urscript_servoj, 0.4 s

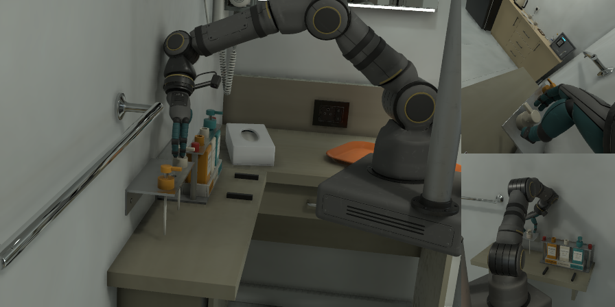R joints -38 41 -15 74 48 77 -112, 429 314 152, 0 0 -100, -53 85 0, 43, tips 13 11 105, 18 67 105, 4 67 106. Torso joints 579. Base. Camera -360 1397 571, 50 -81 -30, -84 -54 5
servoj([-0.6549, 0.7230, -0.2619, 1.2853, 0.8422, 1.3446, -1.9587])
rq_move(119)
set_thumb([0.013, 0.011, 0.105])
set_index([0.018, 0.067, 0.105])
set_middle([0.004, 0.067, 0.106])
set_torso([0.579])
set_base([0.000, 0.000, 0.0000])

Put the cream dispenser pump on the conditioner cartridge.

servoj([-0.6442, 0.7548, -0.2470, 1.3081, 0.8538, 1.3024, -1.9981])
rq_move(163)
set_thumb([0.013, 0.018, 0.105])
set_index([0.018, 0.059, 0.105])
set_middle([0.004, 0.057, 0.106])
